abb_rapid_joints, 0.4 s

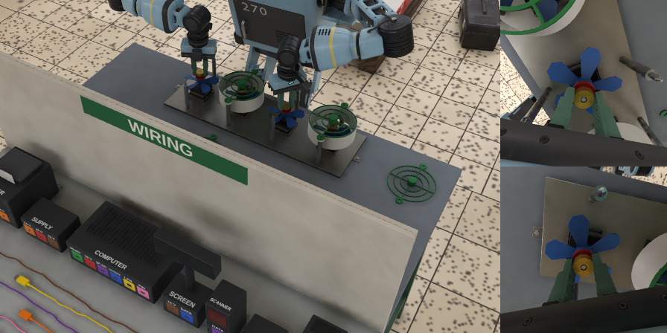R joints 102 41 -87 130 -96 92 -110, 351 -139 111, 0 0 -100, -32 95 0, 25. L joints 126 46 -113 126 -88 74 126, 382 188 112, 0 0 -100, 74 -67 0, 27. Torso joints 459. Base. Camera 1823 712 1445, -63 -28 -73, -42 91 1
T_ROB_R: MoveAbsJ [102.5,40.8,-87.5,129.8,-95.9,91.6,-110.1], vmax, fine, tool0;
T_ROB_R: g_MoveTo 25.0;
T_ROB_L: MoveAbsJ [126.0,45.5,-113.5,126.2,-87.9,74.0,126.1], vmax, fine, tool0;
T_ROB_L: g_MoveTo 26.5;
Set_torso [458.6];
Set_base [0.0,0.0,0.0];

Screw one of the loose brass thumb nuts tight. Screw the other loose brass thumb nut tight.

T_ROB_R: MoveAbsJ [100.3,40.4,-85.5,129.5,-96.6,93.5,-61.1], vmax, fine, tool0;
T_ROB_R: g_MoveTo 17.0;
T_ROB_L: MoveAbsJ [125.4,45.6,-113.2,126.2,-88.3,74.1,75.8], vmax, fine, tool0;
T_ROB_L: g_MoveTo 16.9;
Set_torso [459.6];
